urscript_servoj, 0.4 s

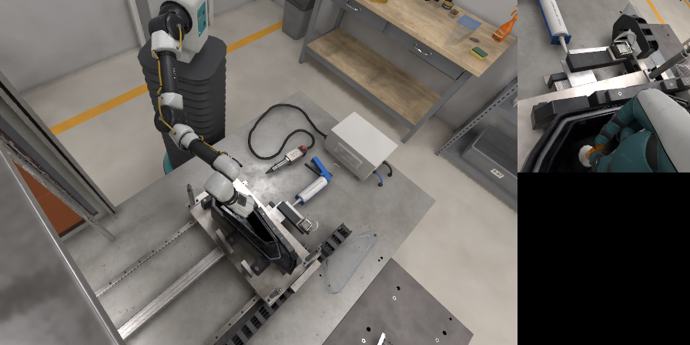R joints 30 55 60 64 -78 -30, 446 -621 198, -15 6 -99, 98 12 -15, 0, tips 15 36 123, 17 57 125, 6 45 63, -10 42 56, -22 42 51. Torso joints 444. Base. Camera 519 -1032 1182, -4 51 -86, 96 27 11
servoj([0.5320, 0.9651, 1.0435, 1.1204, -1.3658, -0.5320])
rq_move(255)
set_thumb([0.015, 0.036, 0.123])
set_index([0.017, 0.057, 0.125])
set_middle([0.006, 0.045, 0.063])
set_ring([-0.010, 0.042, 0.056])
set_little([-0.022, 0.042, 0.051])
set_torso([0.444])
set_base([0.000, 0.000, 0.0000])

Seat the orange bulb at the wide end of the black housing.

servoj([0.5652, 0.9348, 0.9415, 1.1158, -1.3318, -0.6058])
set_thumb([0.016, 0.045, 0.120])
set_index([0.017, 0.047, 0.122])
set_little([-0.021, 0.042, 0.051])
set_base([0.000, 0.000, 0.0001])
